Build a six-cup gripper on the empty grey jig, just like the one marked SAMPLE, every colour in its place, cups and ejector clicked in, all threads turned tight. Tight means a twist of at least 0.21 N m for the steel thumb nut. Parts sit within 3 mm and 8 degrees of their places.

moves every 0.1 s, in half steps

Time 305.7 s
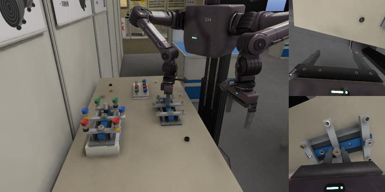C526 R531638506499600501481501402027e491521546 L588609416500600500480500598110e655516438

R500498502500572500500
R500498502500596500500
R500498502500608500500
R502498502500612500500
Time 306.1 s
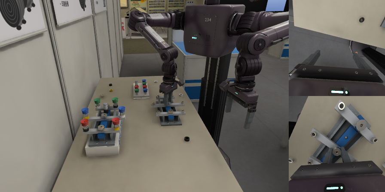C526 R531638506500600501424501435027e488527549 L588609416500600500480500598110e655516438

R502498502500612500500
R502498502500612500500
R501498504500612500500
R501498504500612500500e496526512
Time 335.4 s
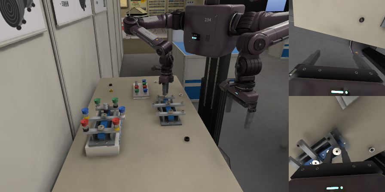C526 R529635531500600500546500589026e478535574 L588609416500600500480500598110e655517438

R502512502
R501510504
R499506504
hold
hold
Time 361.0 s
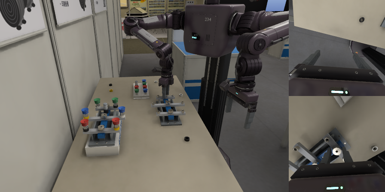C526 R530638531501600500543500591035e478536573 L588609416500600500480500598110e654516438

R499500504500388500500
R502498502498388500500
R502498502498388500500e502476486
R499500504500388500500
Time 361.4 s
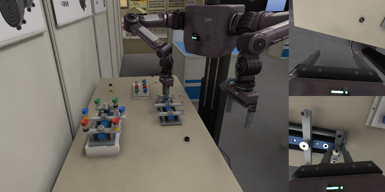C526 R530638531500600500459500591035e479531570 L588609416500600500480500598110e654516438

R500498502500388500500
R500498502500388500500e507476479
R501500504500388498500e503488490
R500500502500388498500e500498500
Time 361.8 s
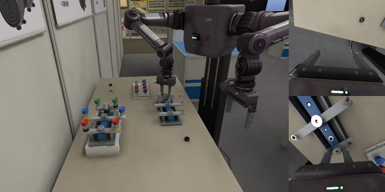C526 R530638531501600501404500529035e480527566 L588609416500600500480500598110e654516438

R499500504500388500500
R500498502498386500500e500502498
R502498502498386500500
R500500502500388500500e500504500
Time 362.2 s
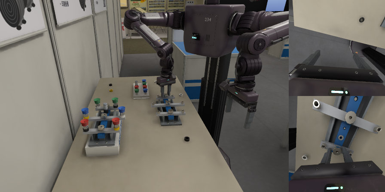C526 R530638531500600501416500446035e480526566 L588609416500600500480500598110e654516438

R500500502500388500500
R500498502500396498500e503492494
R500498502500412500500e497506506
R499500504500438500500 Le492498497
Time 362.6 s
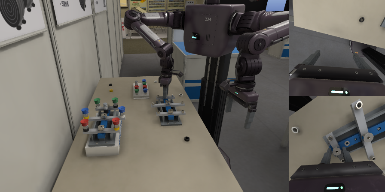C526 R530638531499600501473500404035e480526566 L588609416500600500480500598110e654516438

R499500504500470500500
hold
hold
R502500502500500500500
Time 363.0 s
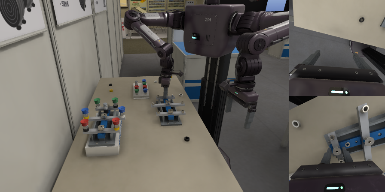C526 R530638531499600501480501402035e480527566 L588609416500600500480500598110e655516438

R502500502500500500465
hold
hold
hold
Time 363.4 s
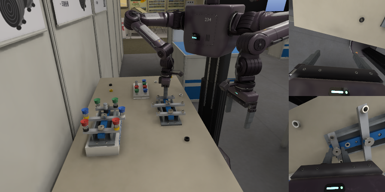C526 R530638531499600501480501402026e480527566 L588609416500600500480500598110e655516438

R499500504
hold
R499500504500510500500
R499500504500536500500
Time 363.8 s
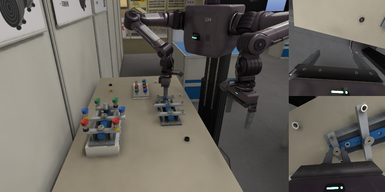C526 R530638531499600501474501404026e480527566 L588609416500600500480500598110e655516438

R499500504500566500500
R499500504500592500500
R499500504500606500500
R501500504500612500500
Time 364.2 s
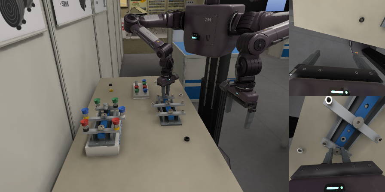C526 R530638531500600501417501444026e479531569 L588609416500600500480500598110e655516438

R501500504500612500500
R501500504500612500500e496516514
R501500504500612500500
R501500504500612500500
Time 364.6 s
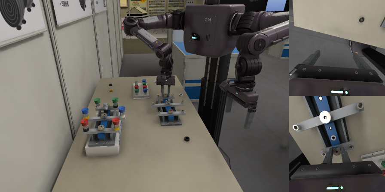C526 R530638531501600501404501526026e478536573 L588609416500600500480500598110e655516438

R501500504500612500500
R501500504500612500500
R501500504500612500500e503518509
R501500504500612500500
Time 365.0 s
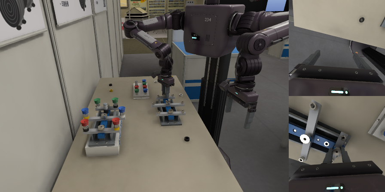C526 R530638531501600500457501590026e478541576 L588609416500600500480500598110e655516438

R502500502500612500500
R502500502500612500500
R502500502500612500500e502510502
R502500502500612500500e499490492
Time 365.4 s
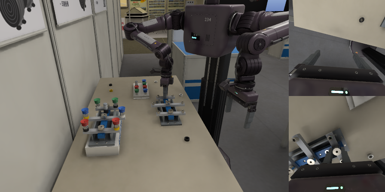C526 R530638531500600499540501592026e478544579 L588609416500600500480500598110e655516438

R502500502500612500500
R502500502500612500500e500504498
R502500502500612500500e499494492
R502500502500614498500
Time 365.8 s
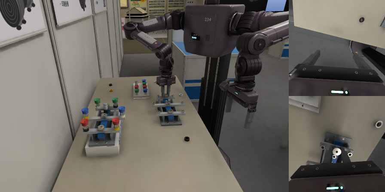C526 R530638531499600499595501530026e478543577 L588609416500600500480500598110e655516438

R502500502500614498500e502508502
R500500502500612500500
R500500502500604500500
R500500502500588500500
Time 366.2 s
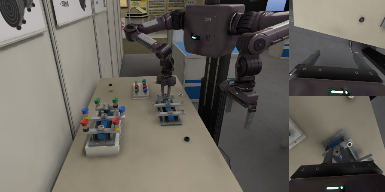C526 R530638531499600500587501451026e479546578 L588609416500600500480500598110e655516438

R500500502500564500500
R500500502500530500500
R500500502500508500500
hold
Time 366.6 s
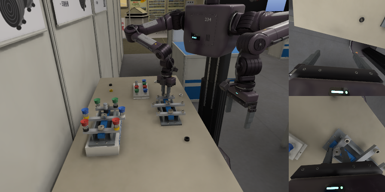C526 R530638531499600500575501434026e479548579 L588609416500600500480500598110e654516438

hold
R500500502500500500510
R500500502500500500509
hold
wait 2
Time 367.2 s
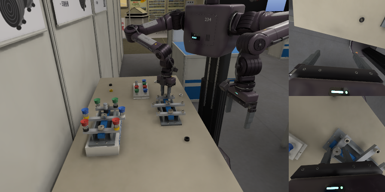C526 R530639531499600500575501434035e479548579 L588609416500600500480500598110e654516438

hold
R501500504500490500500
R501500504500464500500e497488495
R500498502500436498500
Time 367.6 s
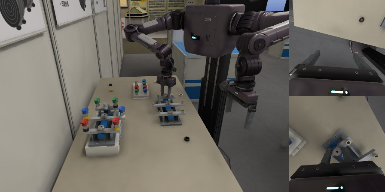C526 R530639531499600500586501450035e479547578 L588609416500600500480500598110e654516438

R500498502500414498500
R500500502500398500500
R502500502498394500500e499482492
R502498502500392500500
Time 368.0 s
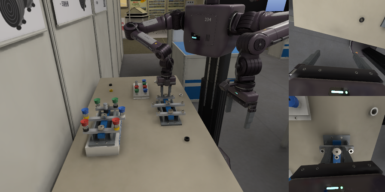C526 R530639531500600499597500523035e479544577 L588609416500600500480500598110e654516438

R499498504500392500500
R499500504500392500500e497482493
R502500502500392498500
R502498502500392500500
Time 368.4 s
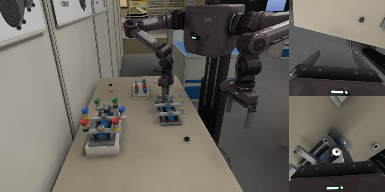C526 R530639531501600500549500587035e478540575 L588609416500600500480500598110e654516438

R500498502498394500500e502478488
R499500504500394500500
R501500504500392500500
R500498502500392498500
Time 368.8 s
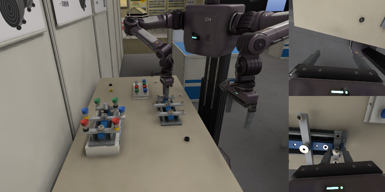C526 R530639531501600501469500595035e478536572 L588609416500600500480500598110e654516438

R500498502500394498500e502478486
R500500502498394500500
R501500504498392500500e503474482
R499498504500392500500
